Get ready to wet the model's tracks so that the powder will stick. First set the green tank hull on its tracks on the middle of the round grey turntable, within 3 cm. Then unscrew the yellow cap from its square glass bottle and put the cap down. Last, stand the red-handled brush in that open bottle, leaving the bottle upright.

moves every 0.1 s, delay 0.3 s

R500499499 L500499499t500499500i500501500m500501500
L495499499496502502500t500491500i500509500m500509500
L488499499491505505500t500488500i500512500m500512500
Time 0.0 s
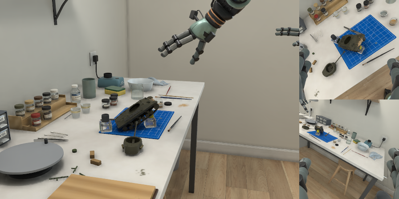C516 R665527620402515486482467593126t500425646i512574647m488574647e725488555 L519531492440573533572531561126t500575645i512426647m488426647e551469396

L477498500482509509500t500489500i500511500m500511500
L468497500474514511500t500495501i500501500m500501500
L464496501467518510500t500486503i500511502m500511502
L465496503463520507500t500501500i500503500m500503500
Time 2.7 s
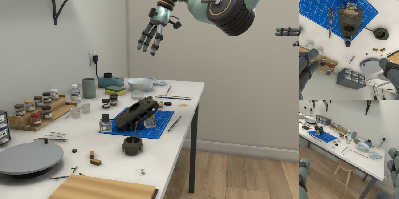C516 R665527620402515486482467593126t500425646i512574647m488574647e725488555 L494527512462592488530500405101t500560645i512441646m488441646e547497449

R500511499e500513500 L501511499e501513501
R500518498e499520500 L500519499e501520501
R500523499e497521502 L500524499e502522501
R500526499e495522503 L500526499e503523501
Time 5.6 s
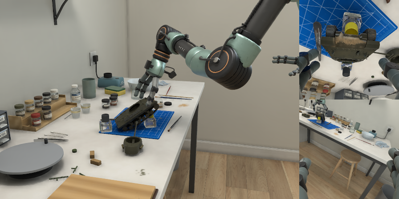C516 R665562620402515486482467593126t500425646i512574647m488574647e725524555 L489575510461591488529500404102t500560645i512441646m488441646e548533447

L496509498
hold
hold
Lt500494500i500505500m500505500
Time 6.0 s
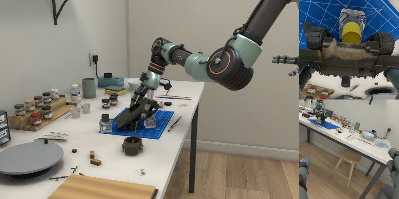C516 R665562620402515486482467593126t500425646i512574647m488574647e725524555 L485583509461592489528500404102t500560645i512441646m488441646e548533447

Lt500493500
Li500506500m500506500
Lt500498500i500506500m500506500
Li500506500m500506500
Lt500499500i500506500m500506500
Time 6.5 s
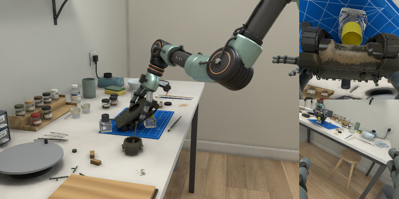C516 R665562620402515486482467593126t500425646i512574647m488574647e725524555 L485584509461591489528500404091t500554645i512446646m488446646e548533447

Lt500497500i500506500m500500501
Lt500496500i500506500m500499500
Lt500496500i500506500m500498500
Lt500496500i500505500
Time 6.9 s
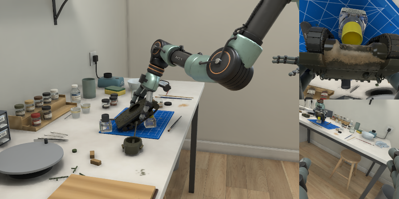C516 R665562620402515486482467593126t500425646i512574647m488574647e725524555 L485584509461591489528500404084t500553645i512453646m488451646e548533447

Lt500496500i500505500
Lt500496500i500505500
Li500505500
Lt500502500i500500501
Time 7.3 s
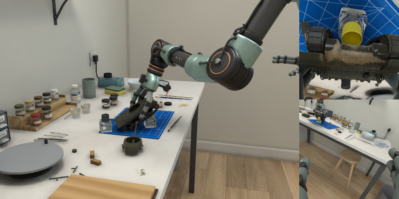C516 R665562620402515486482467593126t500425646i512574647m488574647e725524555 L485584509461591489528500404077t500548645i512459646m488449647e548533447

Lt500496500i500504500m500505500
Lt500488499i500509499m500510500
Lt500482499i500513498m500514500
Lt500485499i500513498m500513500
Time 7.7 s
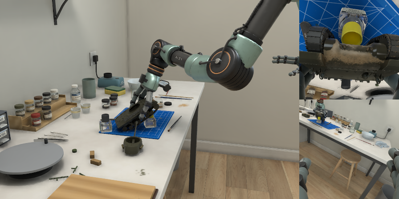C516 R665562620402515486482467593126t500425646i512574647m488574647e725524555 L485584509461591489528500404073t500546645i512461647m488451646e548533447

Lt500484498i500517497m500518499
hold
Li500517497
L500498499m500519499
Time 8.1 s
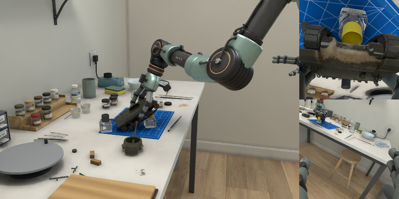C516 R666562620402515486482467593126t500425646i512574647m488574647e725524555 L485583509461591489528501404068t500541645i512462647m488451647e548533447

L500490499
L500480499
L500469499
L498465496499500501500
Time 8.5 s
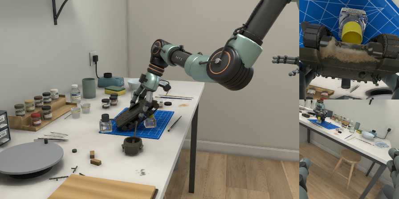C516 R665563620402515486482467593126t500425646i512574647m488574647e725524555 L485582509461592489528500404066t500541645i512463646m488452647e548533446

L491464490499501503500t500484498i500514498
L483468481499501505500
L472475468499501508500
L464483458498502510500
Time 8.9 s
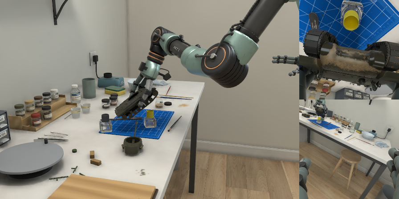C516 R665563620402515486482467593126t500425646i512574647m488574647e725524555 L484569507459591489528500404064t500541645i512465646m488453647e542529444

L459490452498502512500
L458496452498502512500
L457502451498503513500
L458506452498503513500
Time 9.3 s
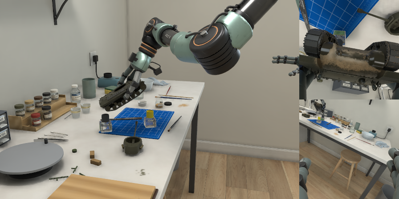C516 R665562620402515486482467593126t500425646i512574647m488574647e725524555 L467561490445583488525502403064t500541645i512465646m488453647e531513426

L458508452498502512500
L458508453498502512500
L458508453498502512500
L459508452498502512500
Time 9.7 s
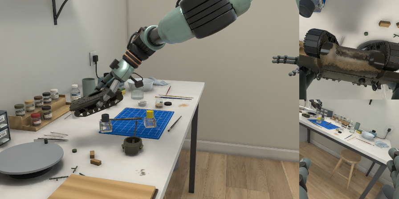C516 R665562620402515486482467593126t500425646i512574647m488574647e725524555 L451564473433573488521503402064t500541645i512465646m488453647e524492414

L462508456498502511500
L465510459498502510500
L472512467499501507500
L477515472499501504500
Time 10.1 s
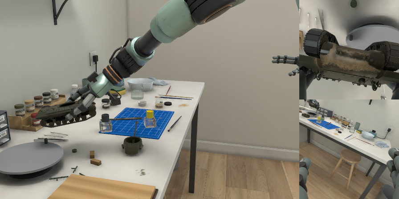C516 R665562620402515486482467593126t500425646i512574647m488574647e725524555 L433567454421560488518504402064t500541645i512465646m488453647e525489412

L481517478499500503500
L483518480
L487517484
L490514487
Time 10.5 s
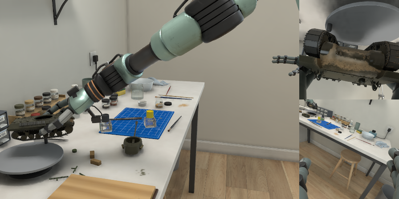C516 R665562620402515486482467593126t500425646i512574647m488574647e725524555 L421573442417555489516504401064t500541645i512465646m488453647e529501414

L495508493
hold
hold
hold
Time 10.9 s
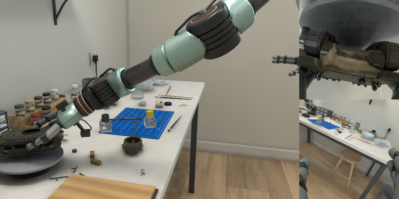C516 R665562620402515486482467593126t500425646i512574647m488574647e725524555 L416579437417554488516504401064t500541645i512465646m488453647e530508420

hold
hold
hold
L502498501
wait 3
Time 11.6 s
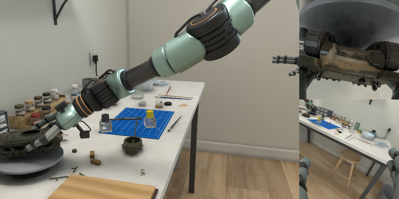C516 R665562620402515486482467593126t500425646i512574647m488574647e725524555 L417579437417554488516504401064t500541645i512465646m488453647e530508420

hold
L501500499502500501500
L501503498503500501500
L501504497503500502500
L500503498503500502500
L500503498504500502500
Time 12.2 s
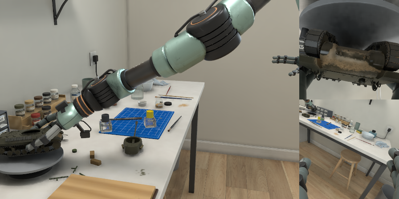C516 R665562620402515486482467593126t500425646i512574647m488574647e725524555 L417580437416554489516505402064t500541645i512465646m488453647e530508420

L500504498504500502500
L501504498
L501503500
L501503500
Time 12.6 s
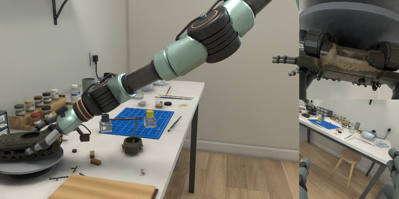C516 R665562620402515486482467593126t500425646i512574647m488574647e725524555 L416582436415552492516511402064t500541645i512465646m488453647e531510422

L501504500
L501499499
hold
hold
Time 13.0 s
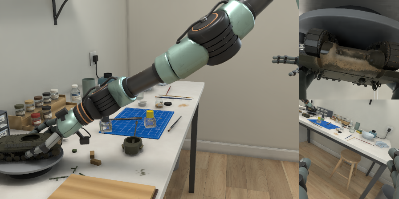C516 R666562620402515486482467593126t500425646i512574647m488574647e725524555 L416583436414551492516512402064t500541645i512465646m488453647e531511423

hold
hold
hold
Lt500490499i500509499m500511499
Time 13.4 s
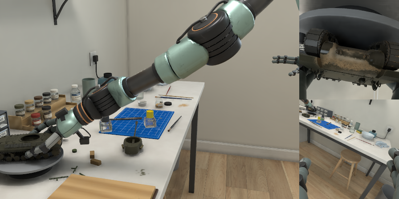C516 R665562620402515486482467593126t500425646i512574647m488574647e725524555 L416583436415552492516512402064t500541645i512466646m488453647e531511422

Lt500498500i500502500m500503500
Lt500501500i500499500m500499500
Lt500502500i500498500m500498500
Lt500503500i500497500m500497500
Lt500505500i500493500m500495500
Lt500515500i500478500m500486500
Li500480500m500488500
Li500487500m500494500
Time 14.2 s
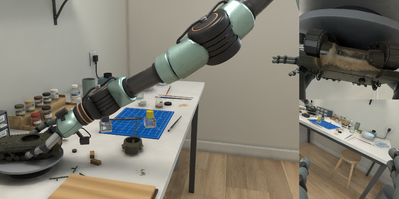C516 R665562620402515486482467593126t500425646i512574647m488574647e725524555 L416583436415552492516512402073t500545645i512461646m488450647e531511423

Lm500502500
Lm500504500
Lt500500501
hold
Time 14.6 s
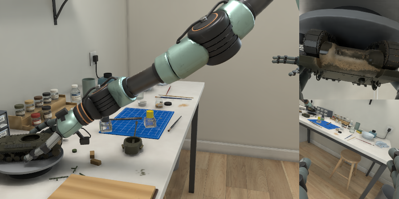C516 R665562620402515486482467593126t500425646i512574647m488574647e725524555 L416583436415552492516512402100t500558645i512443647m488440647e531511423

hold
hold
L505490500t500503500i500497500m500497500
L511480500t500497500i500504500m500503500
L516470502497501499500t500488500i500511500m500511500
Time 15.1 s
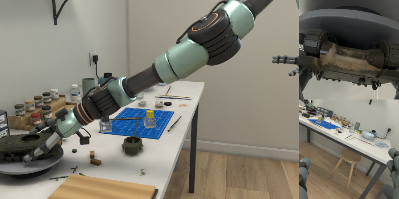C516 R665562620402515486482467593126t500425646i512574647m488574647e725524555 L416583436415552492516512402098t500558646i512443647m488443647e531511423

L520469507492503497500
L524474520481507492500i500511500m500511500
L528483531470510486500t500496500i500512500m500511500
L530490537467514481500t500497500i500512500m500511500
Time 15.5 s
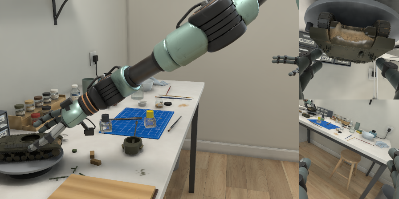C516 R665562620402515486482467593126t500425646i512574647m488574647e725524555 L422573437415552491514507401082t500550646i512451647m488450647e529497411

L531495537470517478500t500495500i500512500m500512500
L532497537474520476500t500492500i500511500m500512500
L534498540476524475500t500491500i500505500m500505500
L536498542479527474500t500489500i500504500m500505500
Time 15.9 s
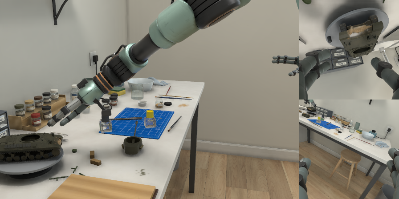C516 R665563620402515486482467593126t500425646i512574647m488574647e725524555 L434569451426565481492464407065t500545646i512464647m488463647e525490413

L539498545481531473500t500499499i500503499m500503499
L540497546483534474500t500494499i500507499m500508499
L541496546486537475500t500498500i500501500m500501500
L542494546489540476500t500491499i500504499m500504499
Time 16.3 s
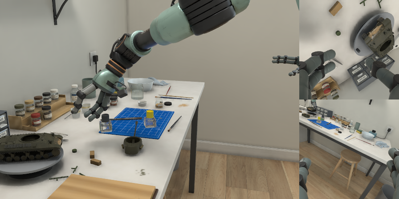C516 R665562620402515486482467593126t500425646i512574647m488574647e725524555 L450569468446582482444449434048t500535646i512470647m488470647e525496417

L542492544491543477500t500497500i500498500m500497500
L543491543493545478500m500498500
L543489540495547480500i500497501
L543488538497548481500
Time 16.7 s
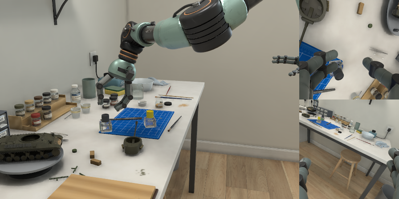C516 R665562620402515486482467593126t500425646i512574647m488574647e725524555 L468567487469595490406468486038t500529645i512474646m488474646e526506425

L541493534499545484500
L538502530501541487500
L529517522502528491500
L520528516501516495500
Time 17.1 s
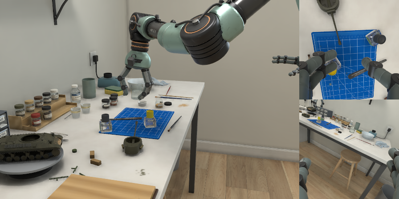C516 R665562620402515486482467593126t500425646i512574647m488574647e725524555 L488564505493600498418496556042t500530645i512471647m488472646e529515435

L513529510500507498500
L507521505
L502510501
L500503499
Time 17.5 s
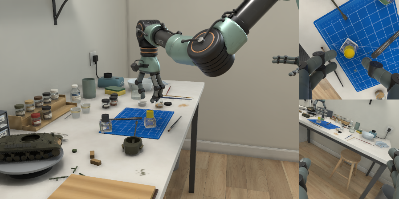C516 R665562620402515486482467593126t500425646i512574647m488574647e725524555 L496573511500600500431500573042t500530645i512471647m488472646e536524443

hold
hold
hold
hold
hold
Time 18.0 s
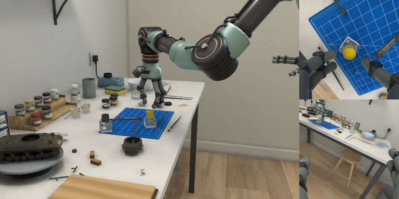C516 R665562620402515486482467593126t500425646i512574647m488574647e725524555 L496576512500600500431500573042t500530645i512471647m488472646e537525444

L500499498
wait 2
L500501499i500501500
L499507500t500495500i500505500m500504500
L499514501501499499500
L499516502i500505500m500504500
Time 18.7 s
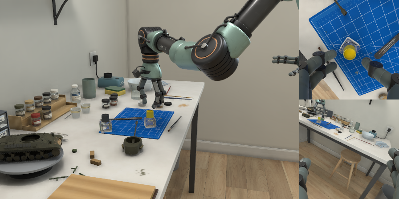C516 R665562620402515486482467593126t500425646i512574647m488574647e725524555 L496576512500600500431500573041t500530645i512471647m488472646e537525444

L499514500t500497499i500503499
L500508499t500491498i500508498m500507499
Lt500498500i500502500m500502500
Lt500493499i500506499m500505499
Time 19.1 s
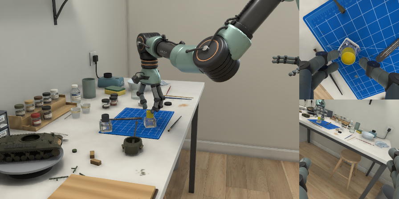C516 R665562620402515486482467593126t500425646i512574647m488574647e725524555 L496582512501600500431500572032t500525645i512476647m488476646e539527446

Lt500499501i500502501m500502501
Lt500498501i500503501m500503501
Lt500503501i500498501m500503501
Lm500505500
Lm500506500
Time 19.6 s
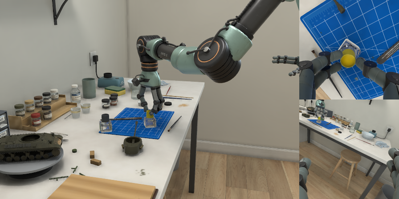C516 R665562620402515486482467593126t500425646i512574647m488574647e725524555 L496583512501600501431500572021t500519645i512481647m488481647e539527445

Lt500499500i500501500m500501500
Lt500486495i500511496m500509496
Lt500476490i500519493m500516492
Lt500484493i500513495m500513494
Lt500484493i500513495m500513494
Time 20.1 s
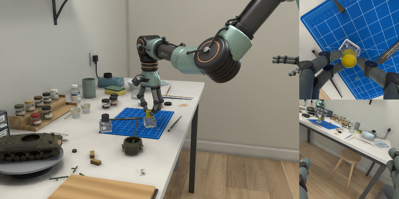C516 R665562620402515486482467593126t500425646i512574647m488574647e725524555 L496583512501600500431500572022t500521645i512480647m488484647e539527445

Lt500481491i500516494m500516493
Lt500479490i500517493m500517493
hold
Lt500484493i500513495m500513495
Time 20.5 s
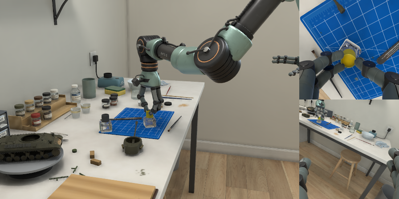C516 R665562620402515486482467593126t500425646i512574647m488574647e725524555 L496583512501600500431500572016t500518644i512483646m488486646e539527445

Lt500495499i500504499m500504499
Lt500501500i500499500m500499500
Lt500502500i500498500m500498500
Lt500503500i500497500m500497500
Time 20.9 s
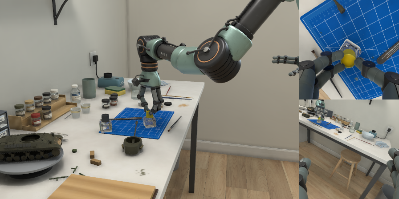C516 R665562620402515486482467593126t500425646i512574647m488574647e725524555 L496583512501600501431500572016t500517644i512483646m488485646e539527445

Li500497500
Lm500498500
hold
Li500499500m500497500
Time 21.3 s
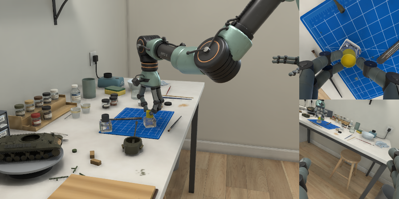C516 R665562620402515486482467593126t500425646i512574647m488574647e725524555 L496583512501600501431500572022t500521645i512481646m488483646e539527445

L500498500499500501500t500501500i500499500m500496500
L500497500t500497500i500503500m500504500
L500497500i500504500m500504500
hold
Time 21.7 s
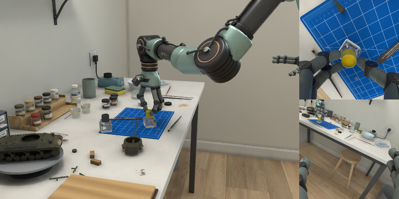C516 R665562620402515486482467593126t500425646i512574647m488574647e725524555 L496583512500600500431500572025t500522645i512479646m488480646e539527446

Lt500496500i500504500m500505500
Lt500501500i500504500m500500501
Lt500501500i500499500m500501500
Lt500488495i500508497m500510496
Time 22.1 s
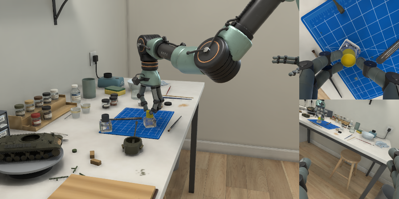C516 R665562620402515486482467593126t500425646i512574647m488574647e725524555 L496582512500600500431500572020t500519645i512482646m488483647e539527446

Lt500475489i500518493m500519492
Li500518493m500518492
Lt500478490i500519493m500519492
L500500498500499500500t500483492i500516494m500516493
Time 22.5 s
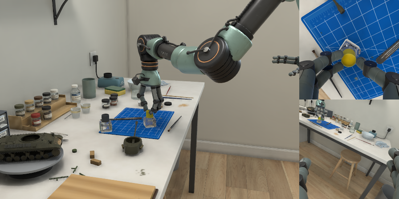C516 R665562620402515486482467593126t500425646i512574647m488574647e725524555 L496582512500600500431500572017t500518644i512483646m488485646e539527446

hold
L500502499t500484492i500514494m500514494
Lt500483492m500515494
L500505499t500483491i500515493m500516493
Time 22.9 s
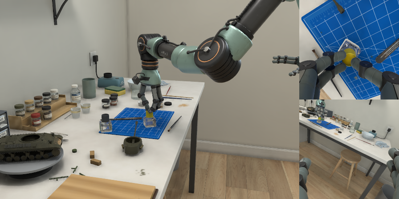C516 R666562620402515486482467593126t500425646i512574647m488574647e725524555 L496582512499600500430500572007t500512643i512487645m488488645e539527446

L500507499t500482491i500516493
L500510498
L499513498t500481490m500518492
L499516499t500480489i500518492m500518491
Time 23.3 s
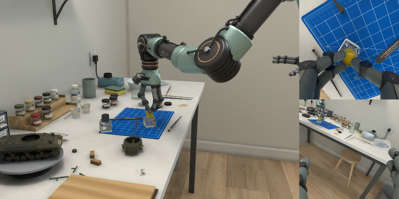C516 R666562620402515486482467593126t500425646i512574647m488574647e725524555 L496582513499600500430499572007t500511642i512487645m488488645e539527446

L499518499
L499519498t500479489i500520491m500520490
L500520498
Lt500479488i500521490m500522490
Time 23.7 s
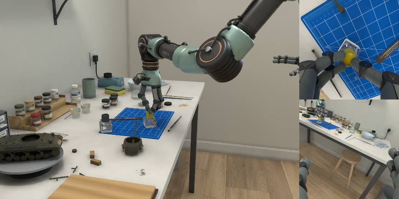C516 R666562620402514486482467593126t500425646i512574647m488574647e725524555 L496582513498600500430499572007t500511642i512486645m488487645e540527447

L500520498
Lt500477487i500523490m500523489
hold
L500520498
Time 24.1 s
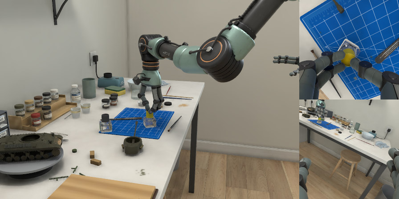C516 R666562620402514486482467593126t500425646i512574647m488574647e725524555 L496582513498600501430498572008t500510641i512485645m488486645e540528447

L500524498
L500527498499499498500
L500527498499494498500
L500527497499488497500
L500527497499485497500
L500527497499484497500
L500527496499483497500
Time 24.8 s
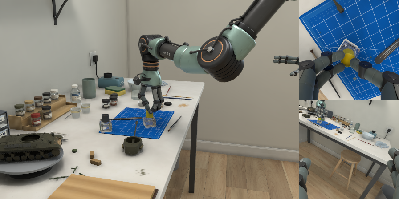C516 R667562620402514486482467593126t500425646i512574647m488574647e725524555 L496582513497600501427497568008t500510641i512484645m488485645e540528447

L500527496499483497500
L500527496499483497500
L500527496499482497500
L500527496499482497500
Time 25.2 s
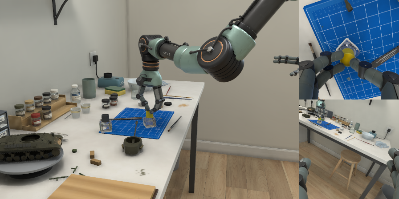C516 R667562620402514486482467593126t500425646i512574647m488574647e725524555 L495582513497600501415497553008t500510640i512483645m488485645e540528447

L500527496498483497500
L500527496498483497500
L500527496499483497500
L501527496499483497500
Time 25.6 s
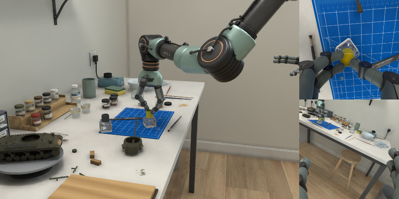C516 R667562620402514486482467593126t500425646i512574647m488574647e725524555 L495582513497600501405497532008t500510640i512483645m488485645e540528447

L501527496499484496500
L501527496499489496500
hold
hold
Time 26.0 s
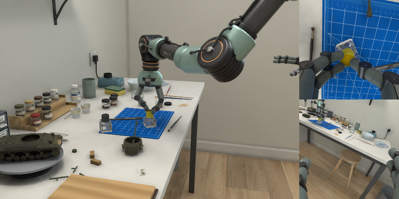C516 R667562620402514486482467593126t500425646i512574647m488574647e725524555 L495582513496600501401496513008t500510640i512483645m488485645e540528447

L501519496
L501512496499496497500
L501511496499478497500
L501512496500457497500
